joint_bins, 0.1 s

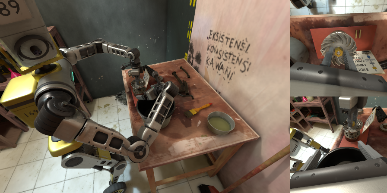R joints 41 26 -31 91 -83 93 -63, 427 -51 966, -26 79 -55, 95 31 0, 110. L joints 79 36 -86 97 -99 89 -148, 456 139 909, 0 0 -100, 48 88 0, 32. Torso joints 418. Base. Camera 212 -584 1474, 26 68 -69, 89 -44 -9

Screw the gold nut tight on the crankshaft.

128 128 128 128 128 128 128 255 129 128 129 128 129 129 128 73 128 128 128 128
